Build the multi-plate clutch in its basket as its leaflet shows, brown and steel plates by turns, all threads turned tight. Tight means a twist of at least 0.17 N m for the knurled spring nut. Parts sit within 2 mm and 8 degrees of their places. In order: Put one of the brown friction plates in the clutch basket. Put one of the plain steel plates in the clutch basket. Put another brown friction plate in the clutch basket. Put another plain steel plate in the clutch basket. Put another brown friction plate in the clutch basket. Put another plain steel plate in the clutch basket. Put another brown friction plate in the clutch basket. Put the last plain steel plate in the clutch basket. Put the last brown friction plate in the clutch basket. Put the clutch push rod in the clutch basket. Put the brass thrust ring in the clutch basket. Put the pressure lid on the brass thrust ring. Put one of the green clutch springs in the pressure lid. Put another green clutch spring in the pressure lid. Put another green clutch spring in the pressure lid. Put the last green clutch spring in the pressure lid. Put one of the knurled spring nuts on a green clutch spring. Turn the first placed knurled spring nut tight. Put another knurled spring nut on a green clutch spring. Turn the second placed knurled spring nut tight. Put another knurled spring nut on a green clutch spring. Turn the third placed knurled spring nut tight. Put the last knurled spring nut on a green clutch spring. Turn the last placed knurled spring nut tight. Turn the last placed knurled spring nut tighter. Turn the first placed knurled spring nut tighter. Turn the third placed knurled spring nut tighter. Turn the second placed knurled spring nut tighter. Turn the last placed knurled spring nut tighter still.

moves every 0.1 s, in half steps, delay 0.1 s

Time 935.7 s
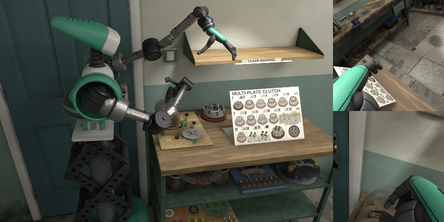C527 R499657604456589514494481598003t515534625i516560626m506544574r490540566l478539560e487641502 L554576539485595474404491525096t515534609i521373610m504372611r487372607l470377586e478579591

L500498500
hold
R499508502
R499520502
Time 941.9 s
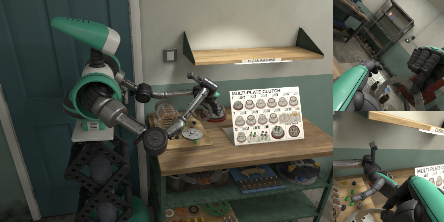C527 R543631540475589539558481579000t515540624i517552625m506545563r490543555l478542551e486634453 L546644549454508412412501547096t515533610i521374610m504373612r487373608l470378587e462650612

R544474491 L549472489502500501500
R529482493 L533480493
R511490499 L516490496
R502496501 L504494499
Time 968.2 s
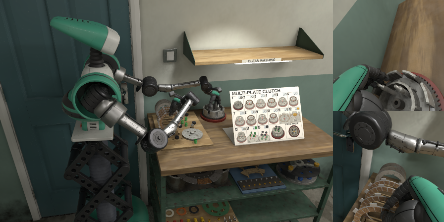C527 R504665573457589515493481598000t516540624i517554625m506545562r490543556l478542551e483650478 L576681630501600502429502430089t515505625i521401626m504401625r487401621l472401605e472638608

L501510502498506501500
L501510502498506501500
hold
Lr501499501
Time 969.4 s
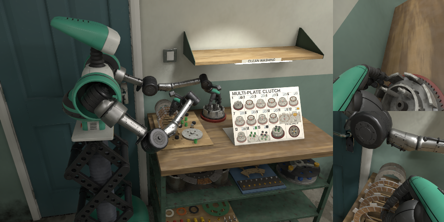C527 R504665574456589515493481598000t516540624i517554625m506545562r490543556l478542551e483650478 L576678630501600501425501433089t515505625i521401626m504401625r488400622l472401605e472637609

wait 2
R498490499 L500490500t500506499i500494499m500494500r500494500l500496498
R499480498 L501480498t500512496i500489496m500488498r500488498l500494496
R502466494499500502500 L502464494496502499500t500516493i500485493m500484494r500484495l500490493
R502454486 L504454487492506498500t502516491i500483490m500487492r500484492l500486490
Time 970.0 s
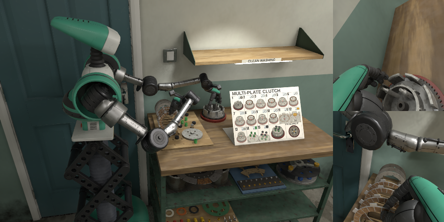C527 R504663574456589515493481598000t516540624i517554625m506545562r490543556l478542551e484649477 L576677630501600501426501433096t515512623i521395624m504395625r487395621l473398603e472637609

R506446464506500502500 L510456463483518493500t499515490i500484489m500488491r501485490l498483486
R512446441515502500500 L517470438474530491500t497511491i500489491m500488491r501491493
R518442420531506502500 L522486415464540486500t498507495r500493494
R526436408541510503500e462516419 L527492402457546482500t500503497l499496495
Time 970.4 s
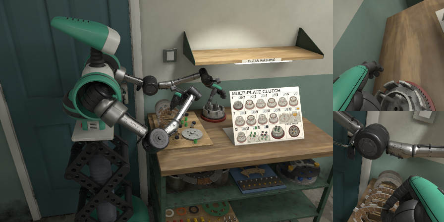C527 R505653567456588519494476597000t516540624i517553625m506545562r490543556l478542551e484647472 L579669623504599489418497443096t515531612i521376612m504377614r488376610l471382591e473637609

R537436411536516504500 L524498399455548483500t501501499
R552438423526524503500 L515498400455550483500
R572444441505534504500 L491498412456550488500l499497497
R588450454486542506500 L463498423458552495500
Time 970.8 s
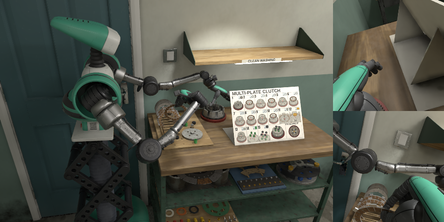C527 R511641551458581542503455589000t516540624i517553625m506545562r490543556l478542551e478649458 L583667603506592462404495471096t515533609i521373610m504373611r487372607l471380589e474636606

R596452462475548508500 L438496433461556499500
R598458467473548507500 L424496437462556502500
R600468476473544507500 L427490440460548508500
R600478482475538508500 L437482443456536515500
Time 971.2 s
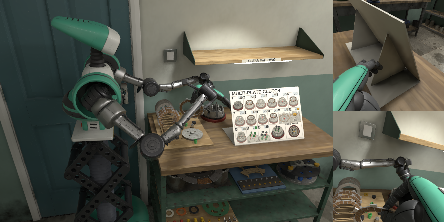C527 R530631542469583546532464588000t516540624i517553625m506545562r490543556l478542551e483640454 L574666586490577437401496511096t515533609i521373610m504373611r487372607l470377586e473638605

R584486490481530507500 L454472450453516526500
R561492496486522504500 L467466455452498537500e493516494
R531498500 L474460458453488543500e483530495
R510498501496504501500 L477458456453484543500e476540496
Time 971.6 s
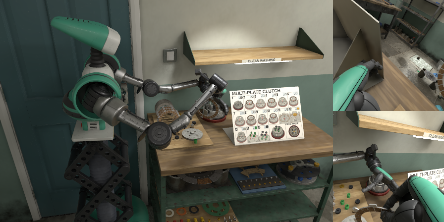C527 R550626538474588540556480580000t516540624i517553625m506545562r490543556l478542551e490630458 L561659573467548418406489531096t515533609i521373610m504373611r487372607l470377586e473639603

L480452447456492531500e478536490
L480450436460502516500e485524486
L484448425464514494500e500504485
L487448420472522475500e514482487
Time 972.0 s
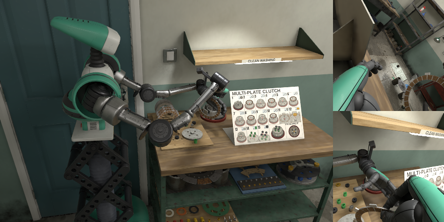C527 R551626538474589538558482580000t516540624i517553625m506545562r490543556l478542551e491629459 L557648562465512407408478532096t515533609i521373610m504373611r487372607l470377586e468646601

L492460433480520474500e519474491
L493474457487514480500e517478492
L495486480e507488496
Le502496499
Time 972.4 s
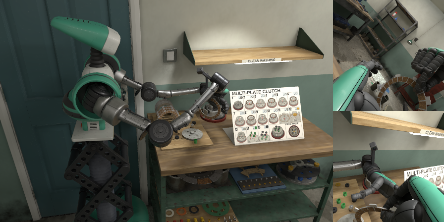C527 R552626538475589539558482580000t516540624i517553625m506545562r490543556l478542551e491629459 L554640548454504411411498546096t515533609i521373610m504373611r487372607l470377586e471642599

L500498500500500500500
L500502500
R500500500 L500500500
hold
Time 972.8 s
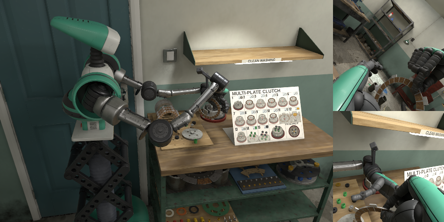C527 R551626538475589538558482580000t516540624i517553625m506545562r490543556l478542551e491629459 L554639547453504412412500547096t515533609i521373610m504373611r487372607l470377586e472641599

hold
L491502489495498503500
L482504476491496504500e477538502
L477506464490496506500e470544504
L475504462493498504500e472538503
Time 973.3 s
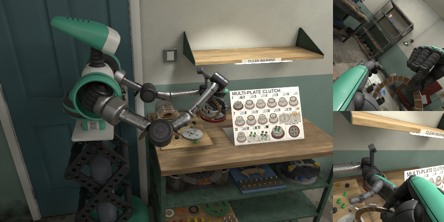C527 R551626538475589538558482580000t516540624i517553625m506545562r490543556l478542551e491629459 L553640545454501411411500546096t515533609i521373610m504373611r487372607l470377586e469645598

L479504465e477530500
L483502472e485518502
L490500485
hold
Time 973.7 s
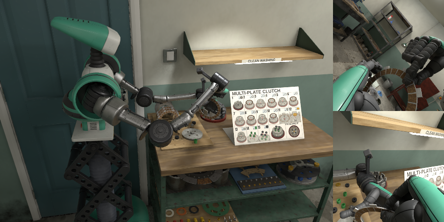C527 R551626538475589538558482580000t516540624i517553625m506545562r490543556l478542551e491629459 L549640539455497411411499545096t515533609i521373610m504373611r487372607l470377586e465651599

hold
hold
hold
hold
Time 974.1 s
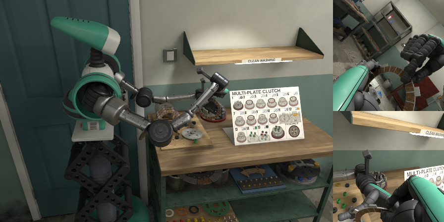C527 R551626538475589538558482580000t515540624i517553625m506545562r490543556l478542551e491629459 L548640537455497411411500545096t515533609i521373610m504373611r487372607l470377586e464651599

Lt500494505i500505505m500505505r500506505l502505506
Lt500489508i500511509m500511509r500512509l502510510
Lt500489508i500513509m500512509r500513509l501511510
Lt500500501i500502501m500502501r500501501l500504504
Lt500503497i501500498m500496496r501501500
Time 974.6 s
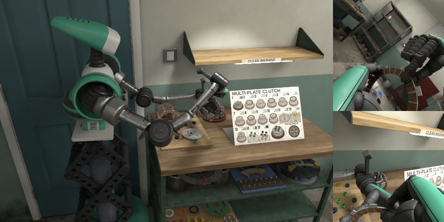C527 R551626538474589538558482580000t516540624i517553625m506545562r490543556l478542551e491629459 L548640537455497411411499545096t515525616i520381617m504382619r487382615l472386595e464651599

Lt500502498i501499499m500496496r501501500
Lt500498500i500504502m500501500r501502501l500501501
Lt500497502l500502502
Lt500497502l500503502
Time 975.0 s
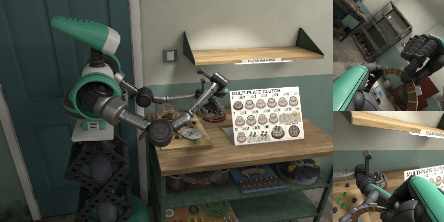C527 R551626538475589538558482580000t516540624i517554625m506545562r490543556l478542551e491629459 L548640537455497411411499545096t515527614i521382616m504380616r487381614l471387596e464651599

Lt500497502i500503502m500502502
Li500504502l500502501
Lt500497501i501504503m500503502r500502501l500502501
Li501505503l500502502
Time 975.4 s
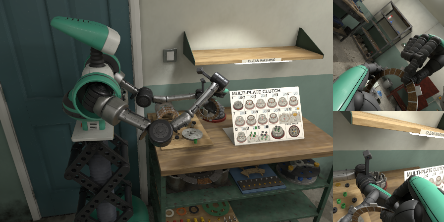C527 R551626538475589538558482580000t516540624i517554625m506545562r490543556l478542551e491629459 L548640537455497411411499545096t515524616i520383617m504383618r487381615l471390598e464651599

Lt500498501m500502501
Li500506503m500502501r501502501
hold
hold
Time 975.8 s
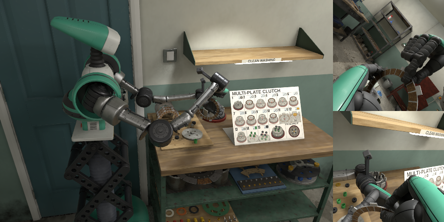C527 R551626538475589538558482580000t516540624i517554625m506545562r490543556l478542551e491629459 L548640537455497411411499545096t515522617i521383618m504385620r487382615l471392600e464651599

hold
hold
Lr500503501l500501500
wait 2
Lt500498500i500507503
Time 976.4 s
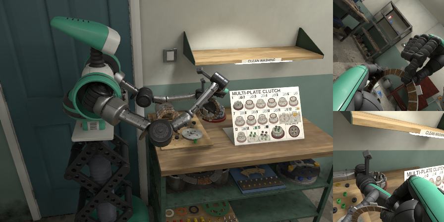C527 R551626538475589538558482580000t516540624i517554625m506545562r490543556l478542551e491629459 L548640537455497411411499545096t515521617i521384618m504386620r487383615l472394600e464651599

hold
Lt499498501m500501500
hold
hold
hold
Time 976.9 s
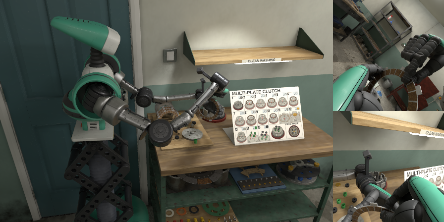C527 R551626538475589538558482580000t516540624i517553625m506545562r490543556l478542551e491629459 L548640537455497411411499545096t515521618i520384618m504387620r487383615l472393600e464651599

Rt501505498i501494498
Rt501500500i500499500
Rt500499500i500501500
Rt500499500i500502500 Lt500498500i501507503r501503502
Rt500498500i500502500
Rt500498500i500503500
Rt499495500i499504500m500499504r500498503l500499503 Lr501505502
Ri499504500r500499503
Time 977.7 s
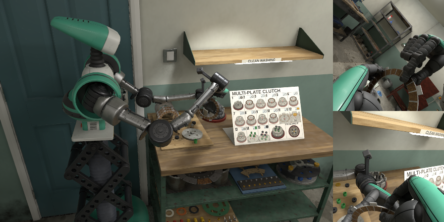C527 R551626538475589538558482580000t516537624i517557625m506545563r490543556l478542551e491629459 L548640537455497411411500545096t515520617i522384619m504387620r487383616l472393600e464651599

Rm500499508r500498506l501498506
Rm500500505r500499504l500499503
Rm500501504r500500504l500500503
Rm500500502r500500502l500500502
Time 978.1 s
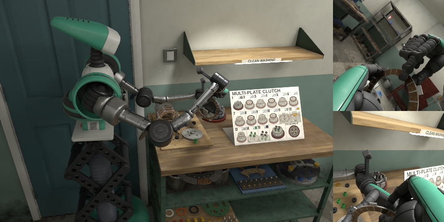C527 R551626538475589538558482580004t516533624i516560626m507544570r490541562l478540556e491629459 L548640537455497411411500545096t516520617i522384619m504387620r487383616l472393600e464651599

Rm500500502r500500502
Rm500500502r500500502l501500501
Rr500500502l501500501
R500494500m500500502r500499501
R502482501
R501466498m500499501l500499501
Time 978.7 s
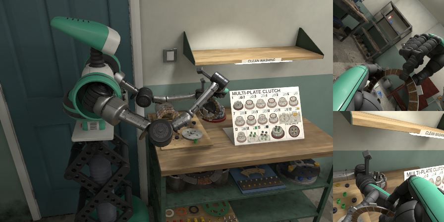C527 R552625538475589538558482580004t516533624i516560626m507544574r490540566l479540559e491629459 L548640537455497411411500545096t516520617i522384619m504387620r487383616l472393600e464651599

R496452493500498500500 L500500500
R479452480500490500500 L502500507
R450468463502482501500 L508500517
R425484448502474501500e476508452 L518504532504500501500
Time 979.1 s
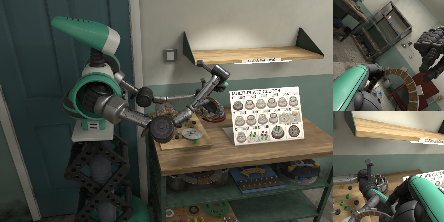C527 R549617535473589537554482582004t516533624i516560626m507543575r490540566l478539560e492625459 L548640538455497411411500545096t516520617i522384619m504387620r487383616l472393600e464651599

R409498437500470500500 L526510549508498500500
R404506440500466500500 L530524562521498500500i499507503r501505502
R407516455501466502500 L527546568540496499500
R418528490501468502500 L524564571556494499500
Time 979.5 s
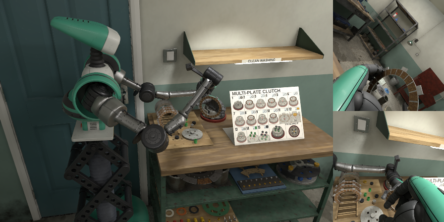C527 R530617523466589531535481592004t516533624i516560626m507543575r490540566l478539560e486628448 L554645549456507411410495544096t516520617i521384619m504387620r487383616l472393600e469645603

R433546531499470502500 L519576572566494500500
R446562566500470500500 L521574568571492499500
R456570585500472500500 L525566561572488495500
R458570592500474500500 L530552550571484493500
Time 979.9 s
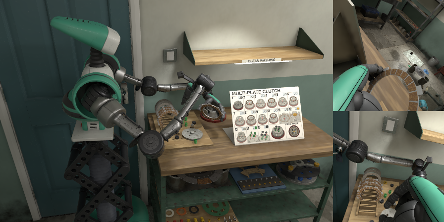C527 R517627531460589524515481597004t516533624i516560626m507543575r490540566l478539560e483635448 L558662564461547421408476532096t516520617i521384619m504387620r487383616l472393600e471638611

R458570592500474500500 L534540541569480490500
R460564582502478501500 L536532535569478490500
R466554569502482501500 L535530531569478490500
R478536548500488500500 L531520531566474487500
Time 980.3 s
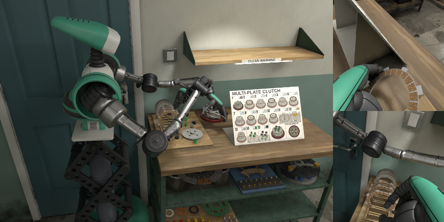C527 R508641549456588516498481598004t516533624i516560626m507543575r490540566l478539560e485642460 L566672574474582450404472504096t516520617i521384619m504387620r487383616l472393600e472635614

R489518524500494500500 L524506534561470482500
R496504507501498498500 L515488537556466478500e500490516
L508472538550462477500
L503466534541466478500
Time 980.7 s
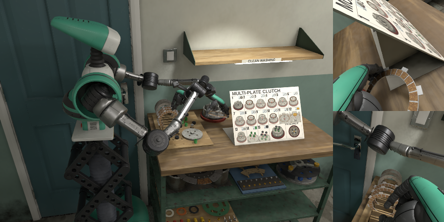C527 R506645554456589514493481598004t516533624i516560626m507543575r490540566l478539560e485644465 L572673583493599486404490473096t516520617i521384619m504387620r487383616l472393600e473632616

L500476523530474483500
L500486515517484490500
L500494506507494496500
R500500500
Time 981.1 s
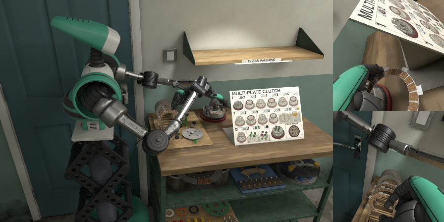C527 R506645554456589514493481598004t516533624i516560626m507543575r490540566l478539560e485644465 L572668588505600504410506457096t516520617i521384619m504387620r487383616l472393600e473631617

hold
hold
Le500510494
L501498498e495526482
Le492538469
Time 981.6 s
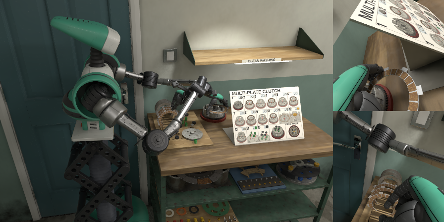C527 R506645554456589514493481598004t516533624i516560626m507543575r490540566l478539560e485644465 L572668588505600504410506457096t516520617i521384619m504387620r487383616l472393600e472632617

Le490540462
Lt497499501r502505502e490538460
Le491536458
Le490532454
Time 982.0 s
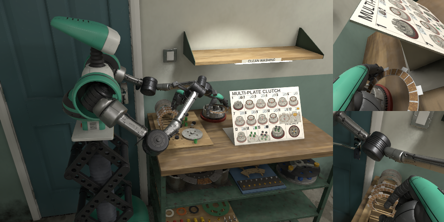C527 R506645554456589514493481598004t516533624i516560626m507543575r490540566l478539560e485644465 L572668588505600504410506458096t515521617i521385619m504387620r487383616l472393600e471639609

Le491528450
Le491522450
hold
Lt500498500i499506502r500505502
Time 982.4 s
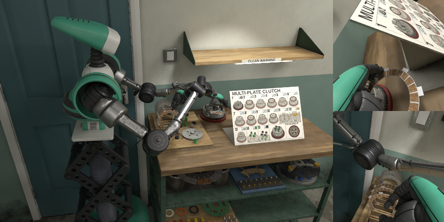C527 R506645554456589514493481598004t516533624i516560626m507543575r490540566l478539560e485644465 L572668588505600504410506458096t514522617i521385619m504387620r488384616l472393600e469645599

L499500502
hold
hold
L501498513
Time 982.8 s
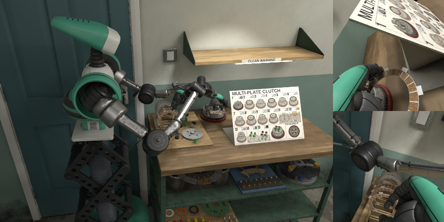C527 R506645554456589514493481598004t516533624i516560626m507543575r490540566l478539560e485644465 L572668588505600504410506458096t516521617i521385619m504387620r487384616l472393600e469646598

L502498530e501496527
L503498555e500488552
L504500574e500482568
L507498587e496480565
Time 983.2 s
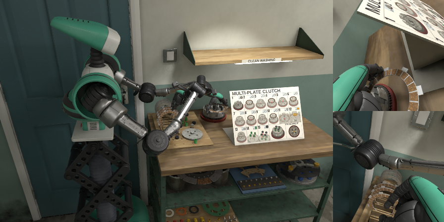C527 R506645553456589515493481598004t516533624i516560626m507543575r490540566l478539560e485644465 L573668592505600504410506458096t516521617i521385619m504387620r487384616l472393600e469645604

L506500591e496486553
L506498591e494490538
L506500589e495492526
L506504583
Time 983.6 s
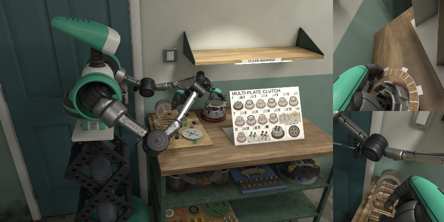C527 R506645554456589514493481598004t516533624i516560626m507543575r490540566l478539560e485644465 L574668613505600504410506458096t516521617i521385619m504387620r487384616l472393600e468642615

R500500500 L504510574500500500500
L504520553
L502530530t497499501r502505502
L501540511
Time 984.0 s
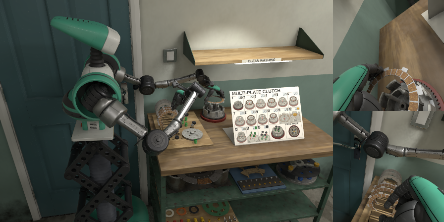C527 R506645554456589514493481598004t516533624i516560626m507543575r490540566l478539560e485644465 L575671628505600504410506458096t516521617i521385619m504387620r487384616l472393600e467640619

L499542502
L499534498
L498522499
L500510500
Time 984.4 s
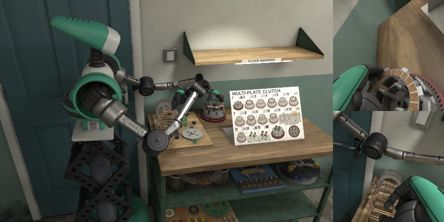C527 R506645554456589514493481598004t516533624i516560626m507543575r490540566l478539560e485644465 L576679629505600504410506458096t514523617i521385619m504387620r488384616l472393600e466642619

hold
hold
hold
hold
Lt500497500r500504502
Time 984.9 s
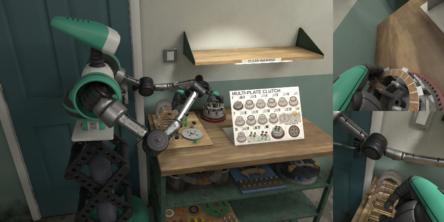C527 R506645554456589514493481598004t516533624i516560626m507543575r490540566l478539560e485644465 L576680629505600504410506458096t514523617i521385619m504387620r488384616l472393600e466642618

hold
L501500498
L502502499t498499501r501506502
L502504499499500502500
